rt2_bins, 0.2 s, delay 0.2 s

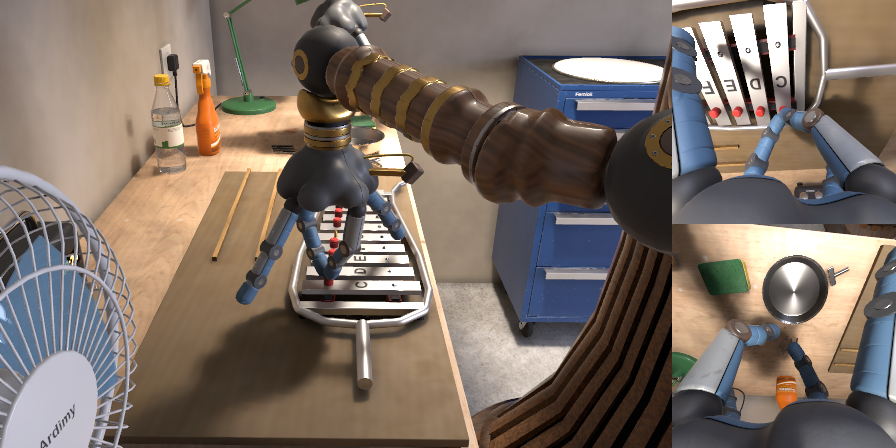R 548 -517 177, 0 0 -100, 65 76 0, 23, tips 0 -21 179, 143 0 160, 0 21 179, -145 0 158. L 554 208 76, 0 0 -100, -65 76 1, 0, tips 0 4 178, 136 0 166, 0 -10 180, -136 0 166. Base. Camera 534 932 499, 1 -90 -44, -100 -1 0

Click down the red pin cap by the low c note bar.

0 127 128 129 128 128 128 225 128 128 128 128 128 128 128 128 128 128 128 128 127 128 129 128 128 128 254 128 127 127 128 128 128 129 129 127 128 128 128 128 128 128
